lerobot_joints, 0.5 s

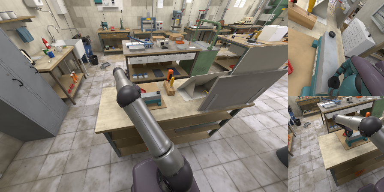R joints -30 56 -27 49 -8 99 125, 621 93 148, 1 0 -100, -42 -91 0, 15, tips 15 25 124, 15 65 125, 6 45 63, -11 43 56, -22 42 51. Torso joints 678. Base. Camera 24 139 708, 71 -14 -69, -19 -98 0
{"j1.pos": -29.9, "j2.pos": 56.3, "j3.pos": -26.6, "j4.pos": 49.4, "j5.pos": -8.2, "j6.pos": 99.2, "j7.pos": 125.1, "grip.pos": 15, "thumb_x.pos": 15.0, "thumb_y.pos": 25.2, "thumb_z.pos": 124.3, "index_x.pos": 15.0, "index_y.pos": 65.1, "index_z.pos": 125.1, "middle_x.pos": 6.4, "middle_y.pos": 44.8, "middle_z.pos": 62.7, "ring_x.pos": -10.5, "ring_y.pos": 42.6, "ring_z.pos": 55.9, "little_x.pos": -22.1, "little_y.pos": 42.0, "little_z.pos": 50.7, "t1.pos": 678.1, "forward.pos": 0.0, "left.pos": 0.0, "turn_left.pos": 0.0}

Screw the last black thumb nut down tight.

{"j1.pos": -32.7, "j2.pos": 51.7, "j3.pos": -26.2, "j4.pos": 57.3, "j5.pos": -13.4, "j6.pos": 89.9, "j7.pos": 115.6, "grip.pos": 24, "thumb_x.pos": 15.0, "thumb_y.pos": 18.1, "thumb_z.pos": 124.3, "index_x.pos": 15.2, "index_y.pos": 72.3, "index_z.pos": 125.5, "middle_x.pos": 6.4, "middle_y.pos": 44.3, "middle_z.pos": 64.7, "ring_x.pos": -10.7, "ring_y.pos": 42.7, "ring_z.pos": 57.3, "little_x.pos": -21.8, "little_y.pos": 41.5, "little_z.pos": 52.1, "t1.pos": 678.1, "forward.pos": 0.1, "left.pos": 0.0, "turn_left.pos": 0.0}
